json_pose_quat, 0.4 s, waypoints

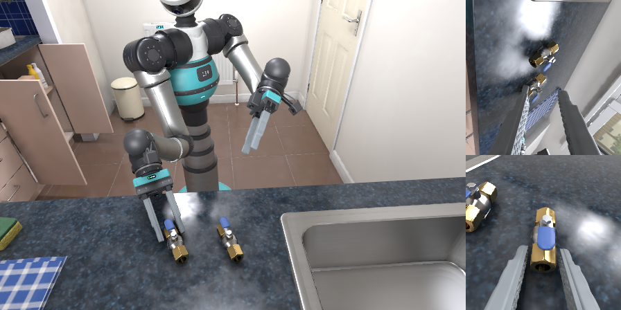R 412 -438 19, 79 -30 -53, -36 -93 0, 36. L 444 -204 136, 28 -83 -49, 68 -19 70, 34. Camera 774 -629 523, -53 59 -61, 75 66 -2
{"right": {"position": [0.412, -0.438, 0.019], "rotation": [0.088, 0.861, -0.158, 0.476], "gripper": 0.036}, "left": {"position": [0.444, -0.204, 0.136], "rotation": [0.499, 0.767, 0.396, -0.077], "gripper": 0.034}}

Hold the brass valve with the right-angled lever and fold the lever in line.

{"right": {"position": [0.392, -0.431, 0.035], "gripper": 0.080}, "left": {"rotation": [0.495, 0.769, 0.397, -0.077], "gripper": 0.080}}
